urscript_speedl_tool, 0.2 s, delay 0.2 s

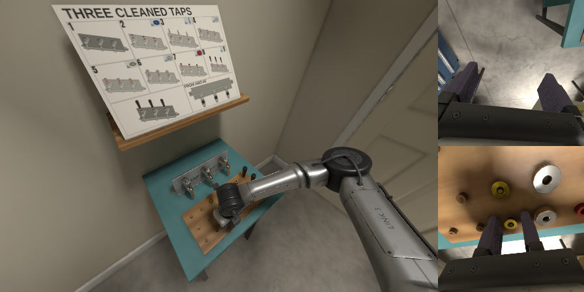R 32 596 208, 0 100 0, 80 0 60, 32. L -398 250 -10, 0 100 0, 95 0 32, 94. Base. Head -19 44. Camera 1425, 0 69 72, 100 0 0

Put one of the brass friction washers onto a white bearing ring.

speedl(in_tool([0.000, 0.000, 0.000, 0.00, 0.00, 0.00]), a=5) # right
rq_move(190) # right
speedl(in_tool([0.000, 0.000, 0.000, 0.00, 0.00, 0.00]), a=5) # left
rq_move(0) # left
set_base([0.000, 0.000, 0.00])
set_head([0.00, 0.00])
